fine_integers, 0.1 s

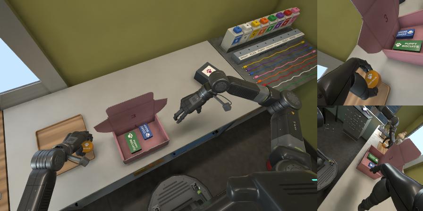R 410 -138 155, -1 -1 -100, 6 100 -1, 96, tips 15 -12 123, 24 104 125, 6 106 125, -10 40 66, -21 39 60. L 501 340 105, 0 1 -100, -80 59 0, 47, tips 15 -15 124, 24 -78 125, 6 -77 125, -10 -42 57, -21 -40 52. Base. Camera 180 170 859, 42 -26 -87, -46 -89 4
41004,-13788,15543,-1002,-31321,88,9600,1500,-1246,12289,2368,10443,12476,635,10604,12537,-978,4016,6592,-2136,3919,5968,50091,33977,10550,-14139,27997,62,4743,1510,-1467,12426,2399,-7758,12517,626,-7661,12521,-1006,-4154,5673,-2139,-4044,5176,0,0,0

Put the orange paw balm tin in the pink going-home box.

41005,-13809,15585,-1000,-31321,65,9600,1507,-1221,12263,2399,10577,12413,620,10543,12506,-984,4014,6596,-2113,3922,5978,45135,31750,11725,-11859,29107,-25,3290,1590,-2838,12234,2355,-7066,12420,625,-6959,12337,-1043,-4282,5562,-2093,-4034,5185,4,7,2
